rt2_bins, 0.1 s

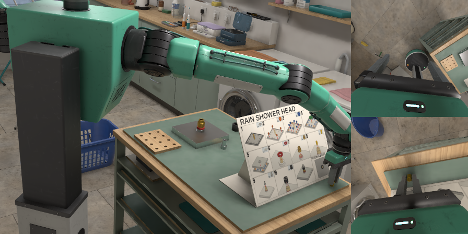R 369 -856 38, 1 1 -100, -76 65 0, 16. L 610 293 406, 0 0 -100, 0 -100 0, 110. Base. Camera -1070 -595 837, 89 22 -41, 27 -96 7

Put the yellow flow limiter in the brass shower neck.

0 128 128 128 128 128 128 233 128 128 128 128 128 128 0 128 128 128
